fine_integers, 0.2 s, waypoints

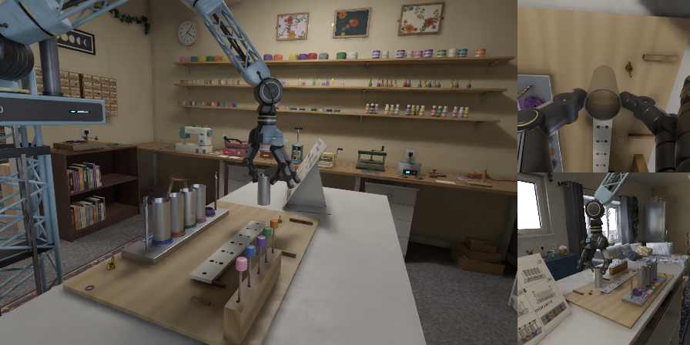R 673 439 162, 2 1 -100, 100 9 2, 37, tips 0 -32 175, 30 105 172, 0 28 177, -30 98 175. Base. Camera 1042 -391 369, -42 88 -21, 90 44 5
67296,43890,16171,21174,23132,292,3730,0,-3231,17532,3034,10546,17195,0,2829,17738,-3035,9827,17539,0,0,0

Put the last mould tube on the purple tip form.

63123,40895,17449,21189,23157,111,2270,0,-1867,17152,3034,10912,16944,0,725,17042,-3034,9794,17559,14,1,-1
